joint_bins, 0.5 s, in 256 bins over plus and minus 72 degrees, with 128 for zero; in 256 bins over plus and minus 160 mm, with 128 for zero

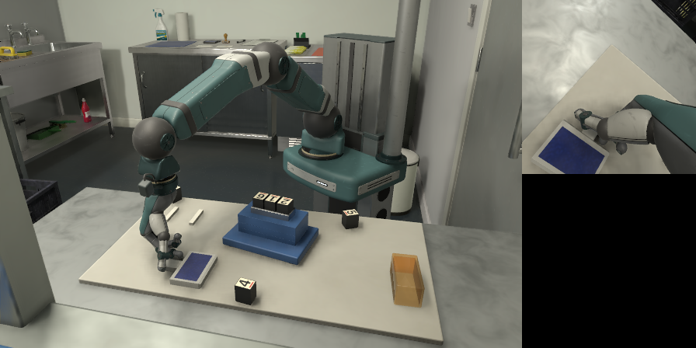R joints -16 47 62 71 74, 650 211 845, -33 51 -80, 43 -67 -60, 0, tips 73 44 109, 20 43 117, 6 33 87. Torso joints 472. Base. Camera 915 849 1321, -54 -73 -41, -80 60 -2

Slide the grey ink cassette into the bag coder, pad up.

128 130 127 127 128 0 128 128 128 129 128 129 128 128 128 128 128 128 128
